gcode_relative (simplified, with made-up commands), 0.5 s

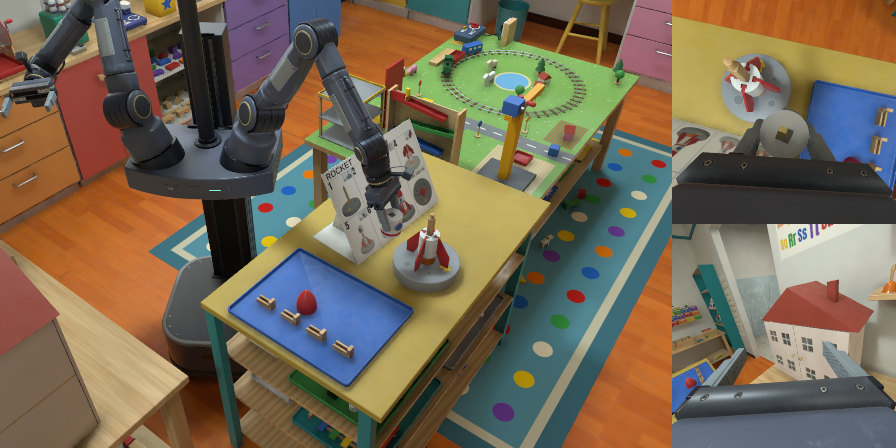R 185 -436 430, 98 18 -7, 18 -98 -10, 110. L 349 591 212, 16 30 -94, 88 -47 0, 57. Base. Camera 1674 497 1328, -76 -3 -65, -5 100 0

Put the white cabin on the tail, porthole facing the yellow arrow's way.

T2 G91 G1 X-25.2 Y92.0 Z59.6 A-0.2 B0.1 C11.1 S47.2
